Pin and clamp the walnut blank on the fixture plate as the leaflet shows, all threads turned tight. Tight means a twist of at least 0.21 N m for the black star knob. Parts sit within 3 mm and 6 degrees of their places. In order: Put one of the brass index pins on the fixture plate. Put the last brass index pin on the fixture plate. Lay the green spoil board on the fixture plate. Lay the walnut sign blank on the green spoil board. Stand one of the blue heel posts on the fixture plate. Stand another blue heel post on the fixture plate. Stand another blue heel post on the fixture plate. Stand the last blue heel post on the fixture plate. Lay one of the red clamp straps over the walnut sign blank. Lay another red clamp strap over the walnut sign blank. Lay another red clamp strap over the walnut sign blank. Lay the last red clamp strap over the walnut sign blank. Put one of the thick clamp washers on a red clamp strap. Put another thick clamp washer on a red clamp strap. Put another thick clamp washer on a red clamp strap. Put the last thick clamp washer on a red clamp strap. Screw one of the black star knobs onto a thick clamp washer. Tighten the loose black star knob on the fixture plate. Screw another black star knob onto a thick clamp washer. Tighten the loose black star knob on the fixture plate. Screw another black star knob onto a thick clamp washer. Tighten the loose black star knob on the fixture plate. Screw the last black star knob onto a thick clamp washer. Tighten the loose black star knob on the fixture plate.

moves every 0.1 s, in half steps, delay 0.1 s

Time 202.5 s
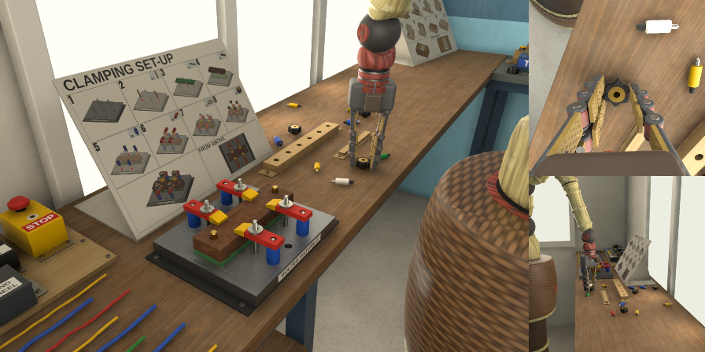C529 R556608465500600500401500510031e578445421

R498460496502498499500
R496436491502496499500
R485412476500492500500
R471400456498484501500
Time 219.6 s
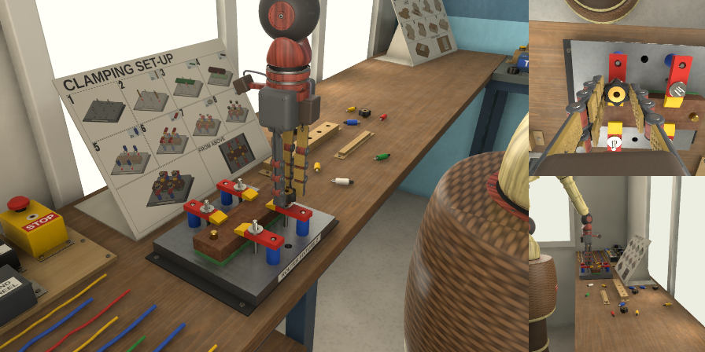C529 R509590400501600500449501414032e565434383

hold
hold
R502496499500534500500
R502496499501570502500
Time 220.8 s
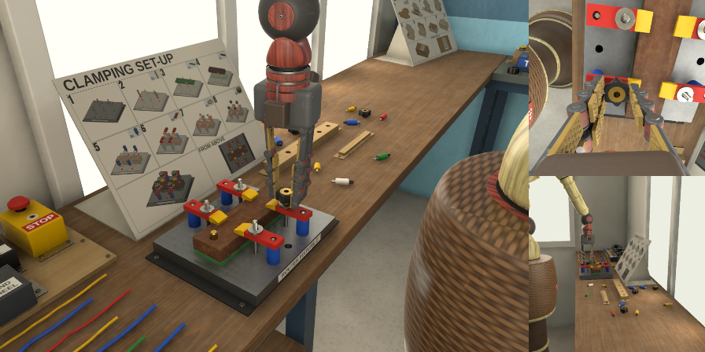C529 R509590400502600500422501563031e565434383

R501496497501620502500
R501496497501620502500
R501496497501620502500
R501496497501620502500
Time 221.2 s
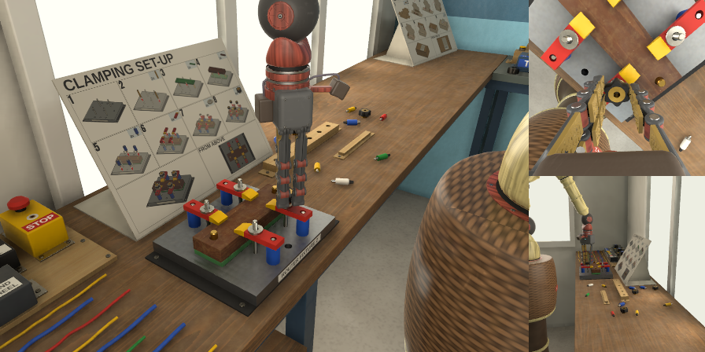C529 R510590400502600499487501599031e565434383

R502496499503620501500
R502496499503620501500
R502496499503620501500
R500496500503620501500
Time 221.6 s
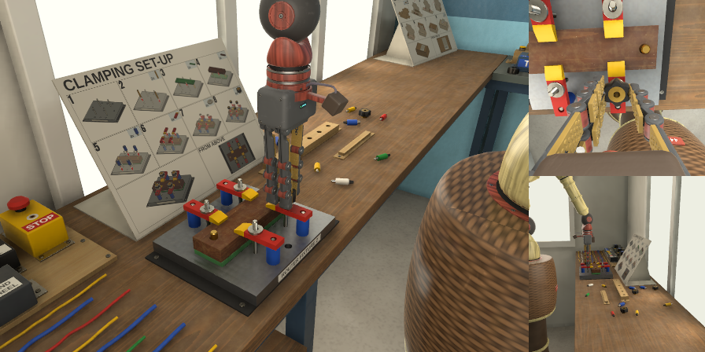C529 R510590400501600499575500567031e565434383

R500496500502620499500
R500496500500618500500
R500496500500618500500
R502496499500620500500
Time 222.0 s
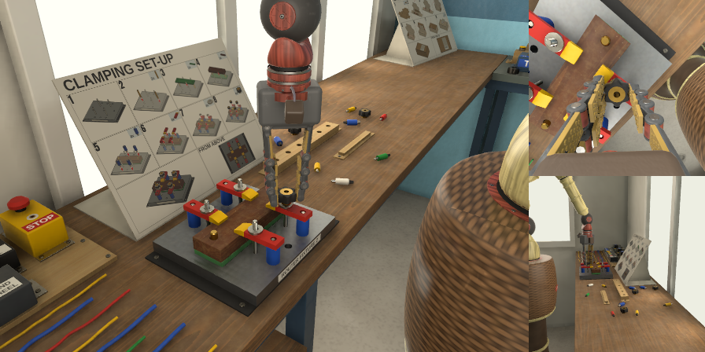C529 R509590400501600499600499498031e565434383

R502496499500620500500
R502496499500620500500
R502496499500620500500
R502496499500618500510
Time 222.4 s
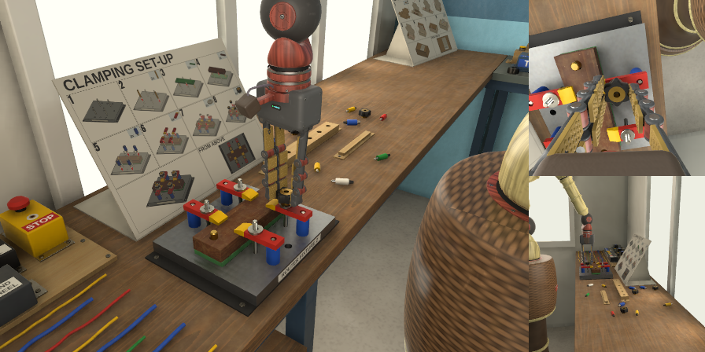C529 R509590400500600500563499422031e566434383

R502496499500606500500
R502496499500586500500
R502496499500552500500
R502496499500514500500
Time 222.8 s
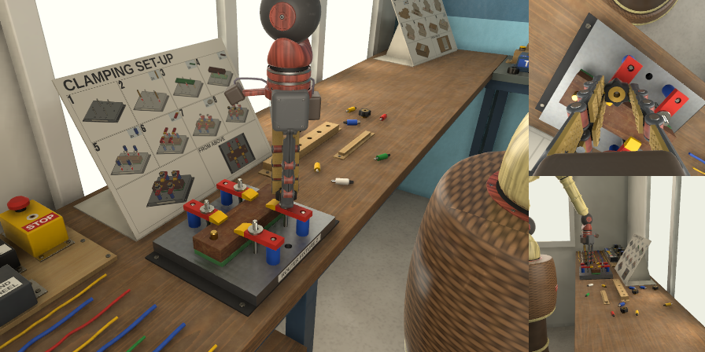C529 R509590400500600500496500400035e566434383

R502498499500470500500
R503498501500434500500
R504496500500406500500
R504496500500390500500
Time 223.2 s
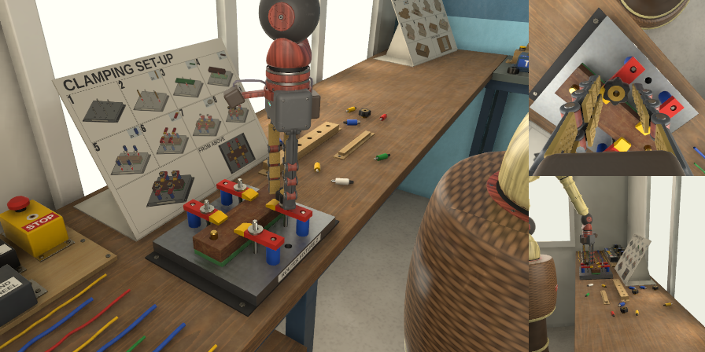C529 R509590400501600500537500407041e565434383

R504496500500384500500
R503498501500382500500
R503498501500382500500
R502498499499382498500
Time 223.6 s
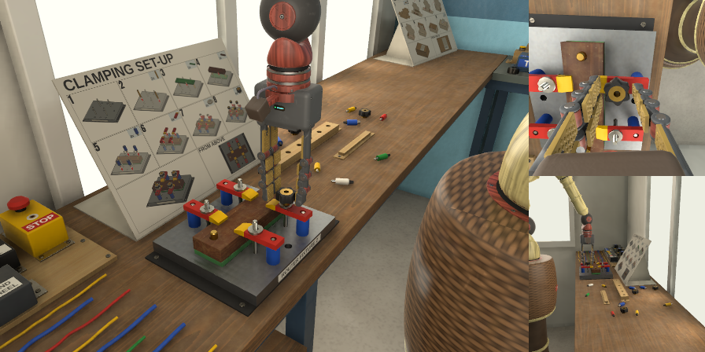C529 R509590400501600500591500458041e566434383

R502496499499382498500
R503496501500382500500
R504496500500382500500
R504498500500384500500
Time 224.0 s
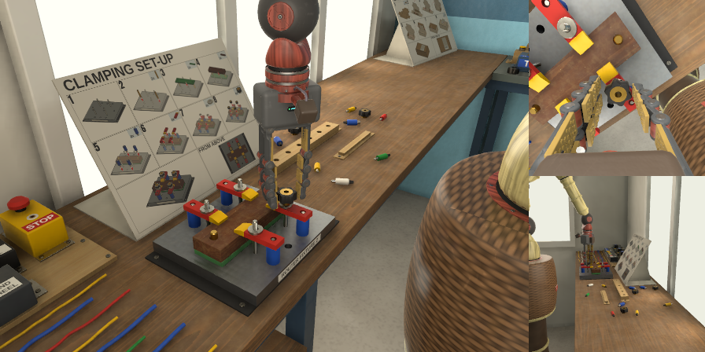C529 R509590400501600500586499551041e565434383

R503498501500384500500
R503498501500382500500
R503496501500382500500
R502496499500382500500
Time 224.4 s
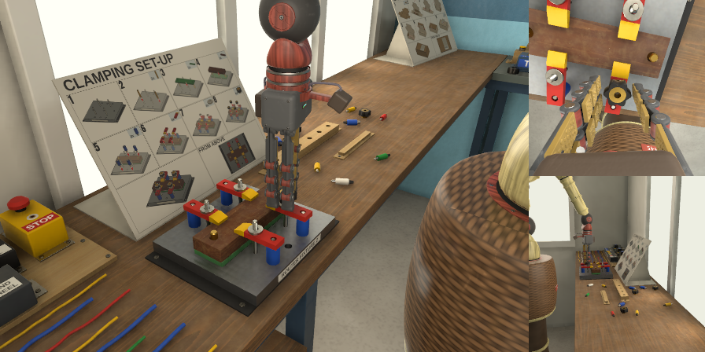C529 R509590400501600500528500596041e565434383

R502496499500382500500
R503496501500382500500
R503496501500382500500
R503498501500382500500
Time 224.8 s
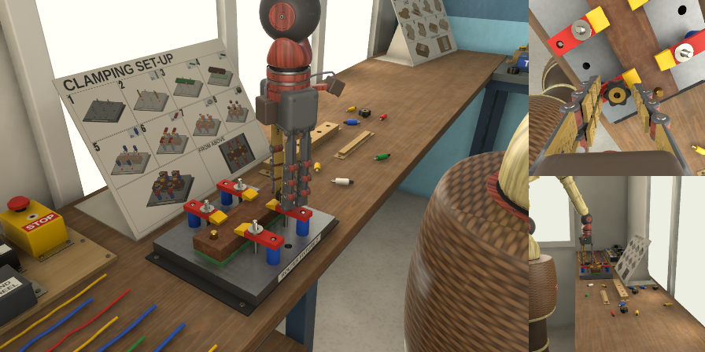C529 R509590400501600500445500583041e565434383

R502498499500382500500
R502498499500382500500
R502496499500382500500
R503496501500382500500
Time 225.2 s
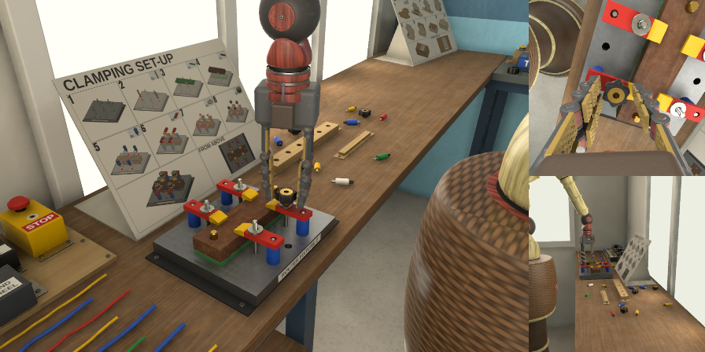C529 R509590400501600500401501512041e565434383

R504496500500382500500
R504498500500386500480
R502498499500398500500
R502496499500416500500
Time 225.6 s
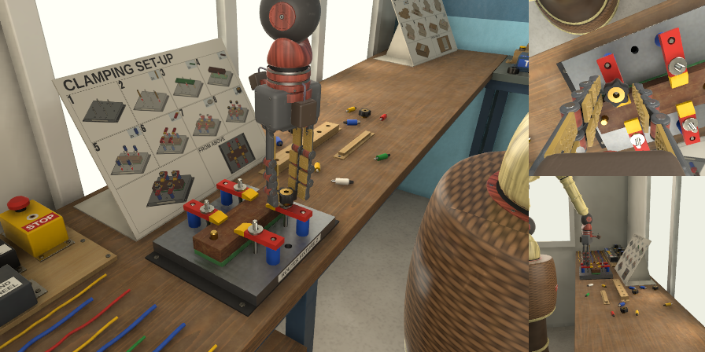C529 R509590400501600500431500428041e565434383

R503496501500450500500
R504496500500482500500
hold
hold
